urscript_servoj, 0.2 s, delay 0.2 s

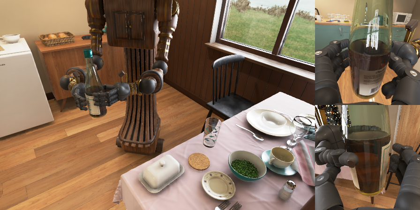R joints 22 -3 77 81 -60 10, 695 -7 249, 50 87 0, 87 -50 2, 100, tips 0 -61 146, 23 57 147, 0 57 147, -23 57 147. L joints 24 -4 80 78 -60 15, 700 5 276, 50 -86 0, -86 -50 0, 71, tips 0 48 145, 23 -41 146, 0 -41 146, -23 -41 147. Torso joints 785. Camera 1393 387 715, -83 -13 -55, -17 99 2
servoj([0.3882, -0.0600, 1.3442, 1.4218, -1.0396, 0.1673]) # right
rq_move(53) # right
set_thumb([0.000, -0.061, 0.146]) # right
set_index([0.023, 0.057, 0.147]) # right
set_middle([0.000, 0.057, 0.147]) # right
set_ring([-0.023, 0.057, 0.147]) # right
servoj([0.4106, -0.0671, 1.3934, 1.3677, -1.0482, 0.2671]) # left
rq_move(111) # left
set_thumb([0.000, 0.048, 0.145]) # left
set_index([0.023, -0.041, 0.146]) # left
set_middle([0.000, -0.041, 0.146]) # left
set_ring([-0.023, -0.041, 0.147]) # left
set_torso([0.785])

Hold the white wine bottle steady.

servoj([0.3898, -0.0684, 1.3424, 1.4120, -1.0362, 0.1673]) # right
rq_move(75) # right
set_thumb([0.000, -0.055, 0.145]) # right
set_index([0.023, 0.050, 0.147]) # right
set_middle([0.000, 0.050, 0.147]) # right
set_ring([-0.023, 0.050, 0.147]) # right
servoj([0.4086, -0.0675, 1.4019, 1.3656, -1.0494, 0.2730]) # left
rq_move(141) # left
set_thumb([0.000, 0.010, 0.137]) # left
set_index([0.023, -0.020, 0.143]) # left
set_middle([0.000, -0.020, 0.143]) # left
set_ring([-0.023, -0.020, 0.144]) # left
